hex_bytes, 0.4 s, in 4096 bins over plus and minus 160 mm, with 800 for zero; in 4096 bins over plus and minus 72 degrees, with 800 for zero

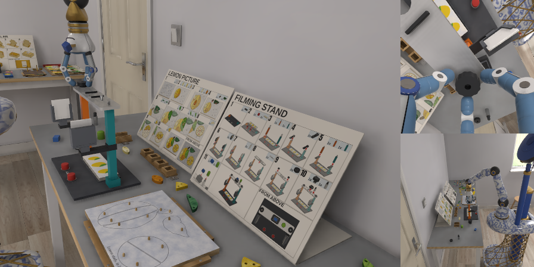R -368 212 1062, 0 100 1, -83 0 56, 39, tips 0 -28 147, 24 14 147, -24 14 146. Base. Camera 476, 1 33 94, 100 -4 0

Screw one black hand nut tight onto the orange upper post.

8008017F6800800800CE48008677FF7AE7D380A8397E380F800800800
